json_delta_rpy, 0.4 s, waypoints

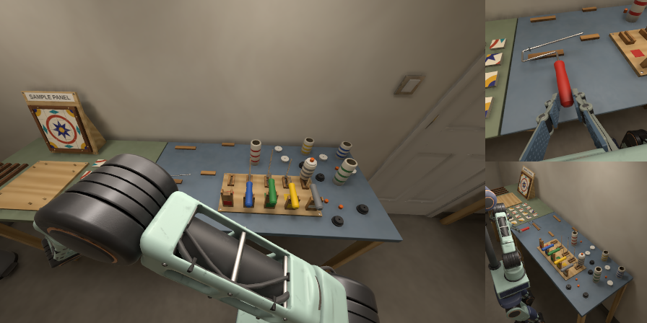R 224 560 76, 68 -1 -74, 16 -97 16, 27. Base. Camera -1 152 676, 68 14 -72, 21 -98 0

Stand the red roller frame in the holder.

{"arm": {"position": {"x": 7.7, "y": -88.1, "z": 41.5}, "rotation": {"roll": -25.2, "pitch": -4.4, "yaw": 0.9}, "grip": 0.12}, "base": {"forward": -0.2, "left": -0.2, "turn_left": 0.0}}
